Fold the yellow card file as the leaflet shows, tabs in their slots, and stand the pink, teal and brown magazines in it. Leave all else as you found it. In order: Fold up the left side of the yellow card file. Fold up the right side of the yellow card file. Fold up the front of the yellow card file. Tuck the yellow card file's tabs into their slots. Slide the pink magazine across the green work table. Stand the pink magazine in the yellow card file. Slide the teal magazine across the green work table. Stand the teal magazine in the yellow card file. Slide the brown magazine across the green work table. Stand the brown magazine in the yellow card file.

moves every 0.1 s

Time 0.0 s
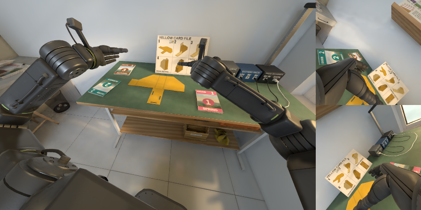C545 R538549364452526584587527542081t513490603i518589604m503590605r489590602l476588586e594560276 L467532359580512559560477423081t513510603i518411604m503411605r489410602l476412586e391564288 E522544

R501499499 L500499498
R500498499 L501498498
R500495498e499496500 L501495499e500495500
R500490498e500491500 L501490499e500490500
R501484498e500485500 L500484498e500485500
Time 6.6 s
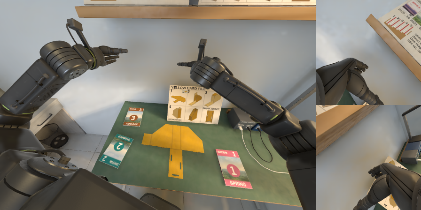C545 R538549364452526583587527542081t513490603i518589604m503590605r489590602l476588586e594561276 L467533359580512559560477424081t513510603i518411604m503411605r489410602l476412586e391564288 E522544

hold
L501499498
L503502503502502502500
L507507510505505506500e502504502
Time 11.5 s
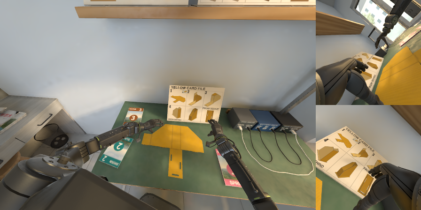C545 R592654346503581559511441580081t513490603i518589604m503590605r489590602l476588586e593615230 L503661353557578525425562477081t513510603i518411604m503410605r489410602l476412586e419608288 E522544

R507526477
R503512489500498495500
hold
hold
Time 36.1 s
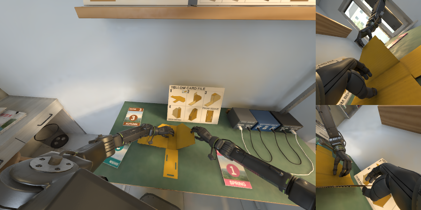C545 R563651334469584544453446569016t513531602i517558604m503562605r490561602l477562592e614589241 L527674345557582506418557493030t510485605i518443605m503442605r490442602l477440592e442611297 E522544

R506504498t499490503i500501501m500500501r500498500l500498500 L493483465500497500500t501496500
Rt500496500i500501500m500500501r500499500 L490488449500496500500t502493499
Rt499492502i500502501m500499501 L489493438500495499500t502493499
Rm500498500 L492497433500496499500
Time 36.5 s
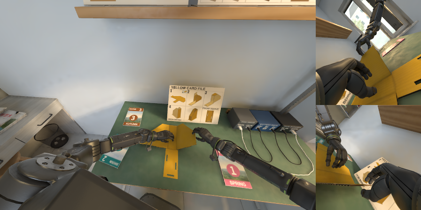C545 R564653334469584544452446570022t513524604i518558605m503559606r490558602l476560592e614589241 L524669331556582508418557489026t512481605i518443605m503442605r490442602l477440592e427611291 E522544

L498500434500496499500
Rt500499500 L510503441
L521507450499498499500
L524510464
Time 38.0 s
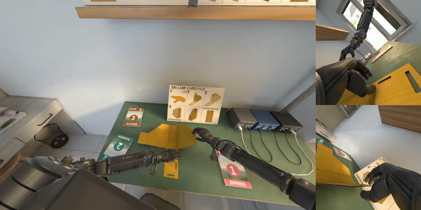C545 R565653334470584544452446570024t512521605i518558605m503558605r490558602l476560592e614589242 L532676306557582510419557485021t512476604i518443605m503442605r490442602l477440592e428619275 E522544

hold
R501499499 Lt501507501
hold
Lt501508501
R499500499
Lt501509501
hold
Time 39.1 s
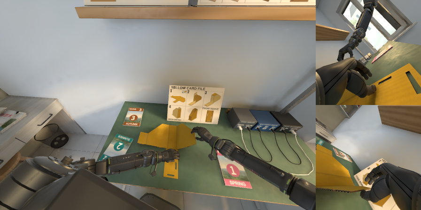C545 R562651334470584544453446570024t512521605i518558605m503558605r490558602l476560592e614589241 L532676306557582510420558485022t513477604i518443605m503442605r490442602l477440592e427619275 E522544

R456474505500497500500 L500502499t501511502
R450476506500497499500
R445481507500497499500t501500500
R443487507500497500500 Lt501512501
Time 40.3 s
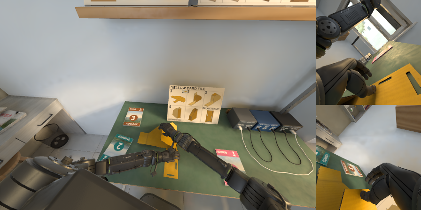C545 R511650341468585541448447567025t512521604i518558605m503558605r490558602l476560592e584609254 L532676306557582510420558485023t512478604i518443605m503442605r490442602l477440592e428619275 E522544

R494481496
R507468490 Lt501514502
R516463484 Lt501515502
R523461477t499500501
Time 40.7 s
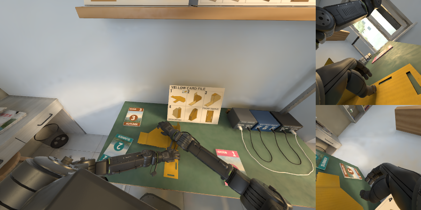C545 R509643339468585542448447567024t514522604i518558605m503558605r490558602l476560592e587608252 L532676306557582510420558485023t513478604i518443605m503442605r490442602l477440592e428619275 E522544

R522467477
R515479484
Rt499500500 Lt501516501
R502497498
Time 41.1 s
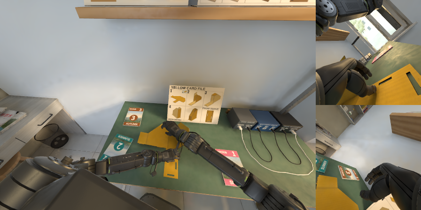C545 R514635334468585542448447567024t513521605i518558605m503558605r490558602l476560592e595606248 L532675306557582510420558485023t512478605i518443605m503442605r490442602l477440592e428619276 E522544

hold
hold
R505501486500502500500t500503500i500497500m500497500r500497500l500497500e505505488 L498491499
R509503473499505499500t500506500i500494500m500495500r500495500l500495500e507512473 L494479501500499500500t501517501
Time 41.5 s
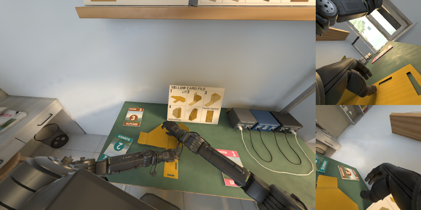C545 R515635332468585542448447567023t513522605i518558605m503558605r490558602l476559592e595606247 L532675306557582510420558485025t513480605i518443605m503442605r490442602l477440592e427619276 E522544

R512504462499507499500m500495500r500495500l500495500 L484473506501497500500
R512504459499507499500t500505500i500494500m500494500r500495500l501494500 L472473512500495500500t500499500
R512507459499507499500t500501500i500498500m500499500r500495500l501495500 L458479518500493500500t499489499
R512511462498507499500t501512496i500493498m500496499 L448484523500492500500t499487499
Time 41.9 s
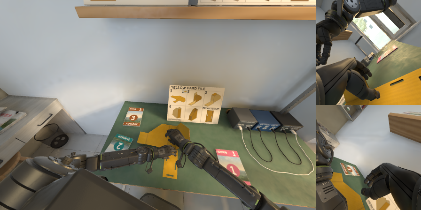C545 R519636320472586543453449572011t513528605i518551606m503551606r490551602l477552592e597611233 L524666309556582513420557481034t513489606i518443605m503442605r490442602l477440592e418613278 E522544

R514522470499506499500t500502500i500498500m500497500r500498500 L443488526500491500500t499490499e467484477
R515534478499504500500t501512496i500493498m500496499 L441491527500491500500e470485476
R516549488t502520490i499489495m500494497 L441494529501493500500
R516559495t500497501i500501500m500500501 L442497531
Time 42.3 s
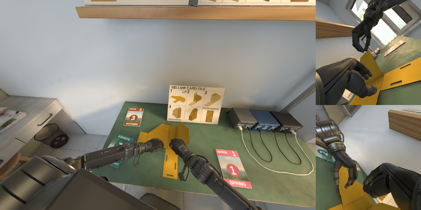C545 R524646312475587543457450575000t513538601i518545604m503547604r490549602l477551592e597615221 L505663319554582518422557474024t512480605i518443605m503442605r490442602l477440592e407607271 E522544

R514565502m500502501 L443500534
R511565505 L443502535500499500500
R507557506m500501500 L443502535
R504547505 L444503534500499500500
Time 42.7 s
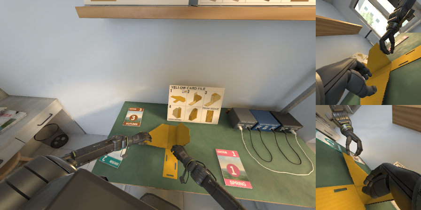C545 R528668313474587543457450575005t513531604i518548605m503549605r490549602l477551592e591619219 L485663330554582519423557473024t512479605i518443605m503442605r490442602l477440592e402602270 E522544

R502536503 L450505530
R501526501 L458509526
R500515499 L472515517
R499507498 L485519509
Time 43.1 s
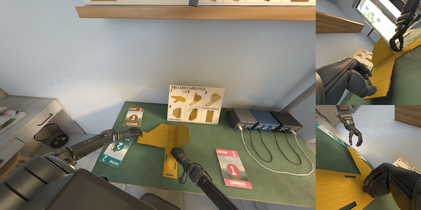C545 R529678314475587543457450575001t513535603i518548605m503549605r490549602l477551592e586621221 L470666340554582519423558472024t512479605i518443605m503442605r490442602l477440592e403602273 E522544

Rt499494502 L494516503
Rt500492503 L498509501
Rt500490503
Rt500488503
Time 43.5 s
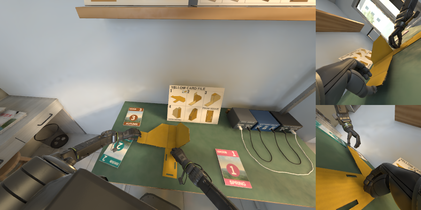C545 R528678314475587543457450575000t512537602i518548605m503549605r490549602l477551592e586621221 L469671341554582519423557472024t512479605i518443605m503442605r490442602l477440592e405604274 E522544

Rt501487504 L500500500
Rt501486504
Rt501485504 L502500500
R500504500t502484504 L504500499
Rt502482504 L505499499
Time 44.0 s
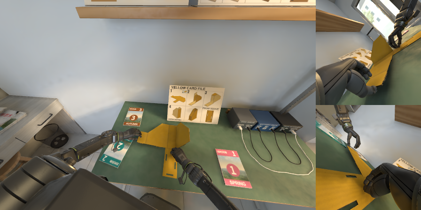C545 R529678314475586543457450575000t512536603i518548605m503549605r490549602l477551592e586621221 L469671341554582520423557472024t512479605i518443605m503442605r490442602l477440592e405604274 E522544

Rt502481504 L505497499
Rt502480504 L506495499
Rt502479504 L507494499
Rt502478504 L507495499
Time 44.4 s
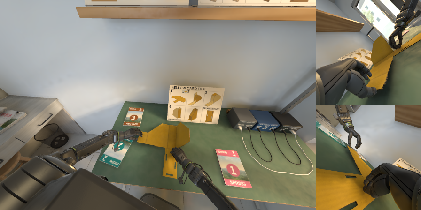C545 R529678315475586543457450575001t512535603i518548605m503549605r490549602l477551592e586621221 L471669341554582520423557472027t511482605i518443605m503442605r490442602l477440592e405604274 E522544

Rt503478504 L505497499t502496499
Rt503477504 Lt503495499
Rt503476503 Lt504494499
Rt503475503 Lt505493499
Lt505492499
Rt504475504
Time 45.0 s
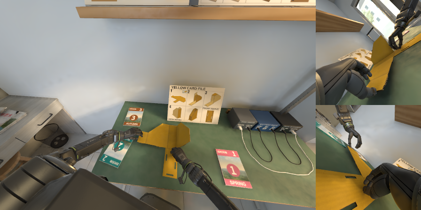C545 R529677315475586543457450575003t512533603i518548605m503549605r490549602l477551592e586621221 L472669341553582520423557472027t510482604i518443605m503442605r490442602l477440592e405603274 E522544

Rt504474504 L502497499t506491499
L502493499
Rt504473503 L503487499t507491499
Rt504472503 L505483499t507491499
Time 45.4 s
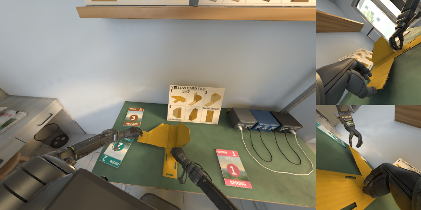C545 R529677315475586544457450575003t512533604i518548605m503549605r490549602l477551592e586621221 L472666341553582520423557472025t511480605i518443605m503442605r490442602l477440592e404602274 E522544

L505486498
Lt506491499
Rt505472503
L503499499
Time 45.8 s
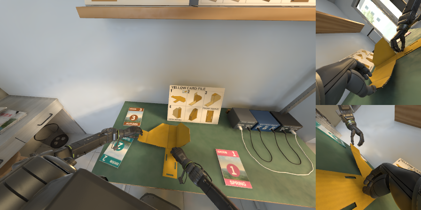C545 R529677315475586544457450575003t512533604i518548605m503549605r490549602l477551592e586621221 L472663341553582520422557472023t512478605i518443605m503442605r490442602l477440592e402600274 E522544

Rt505471503
Lt506494498
L504501499
Rt505471502 L505504499
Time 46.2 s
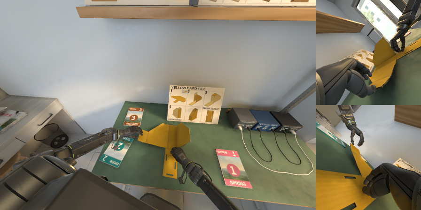C545 R529677315475586544457449575004t512532604i518548605m503549605r490549602l477551592e586621221 L472663341553582520423557472023t512478604i518443605m503442605r490442602l477440592e402600274 E522544

L507507498t506495499
L510509498
L515504497
L520495496
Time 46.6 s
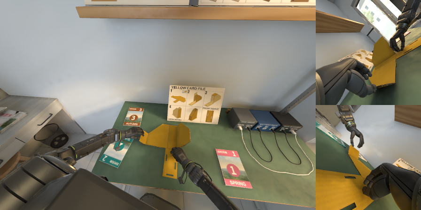C545 R529677315475586544457450575004t513531603i518548605m503549605r490549602l477551592e586621221 L474665341553582520423557472021t514477604i518443605m503442605r490442602l477440592e403602275 E522544

Rt505472503 L526488495t505497500
L533487494t504499500
L539494493t503501501
L543504492t501502501
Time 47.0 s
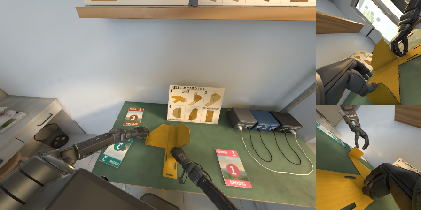C545 R529677315475586544457450575004t513531603i518548605m503549605r490549602l477551592e586621221 L486662339554582520423557472019t517474604i518443605m503442605r490442602l477440592e404602276 E522544

L542515492t500503501
L537526493t499503500
Rt505473503 L521528496t498503500
L498521501t498503500
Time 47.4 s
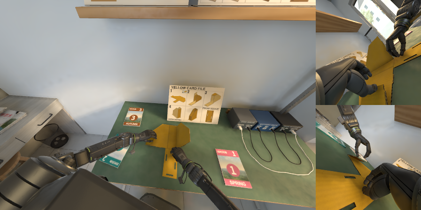C545 R528677315475586544457450575004t513531603i518548605m503549605r490549602l477551592e586621221 L496670337554582519423557472022t516477604i518443605m503442605r490442602l477440592e412609277 E522544

Rt505474504 L479513505t498502500
L468508508t498503500e497500494
Rt505475504 L468507507t498502500e497499495
L475506505t498502500
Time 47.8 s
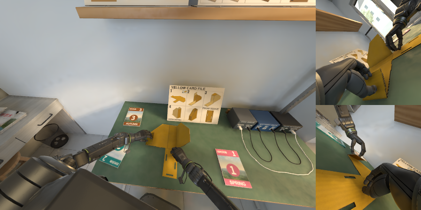C545 R529677315475586544457450575004t513532604i518548605m503549605r490549602l477551592e586621221 L487673340554582519423557472024t513479604i518443605m503442605r490442602l477440592e412610276 E522544

L485506503
Rt505474503 L493507501t499500500
Rt504474503 L498507500
Lt500499500
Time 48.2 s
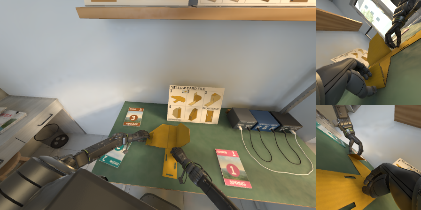C545 R529677315475586544457450575004t513532604i518548605m503549605r490549602l477551592e586621221 L484676340554582519423557472025t512480604i518442605m503442605r490442602l477440592e413610275 E522544

hold
Rt504474502
Rt503474502
hold
